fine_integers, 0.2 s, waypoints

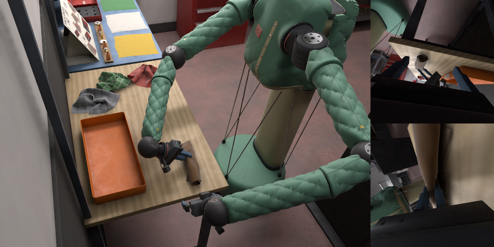R 630 358 891, -82 0 -57, 57 0 -82, 15. L 668 601 938, 0 -67 -74, 100 0 0, 110. Base. Camera 966 1176 2011, -25 -65 -72, -95 31 5
63006,35799,89061,-16423,-16375,8566,1492,66755,60144,93831,17963,17878,-6944,11000,0,0,0

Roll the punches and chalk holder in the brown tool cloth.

62803,35838,88973,-16395,-16347,8594,766,66751,60140,93837,17964,17878,-6941,11000,2,-2,-4
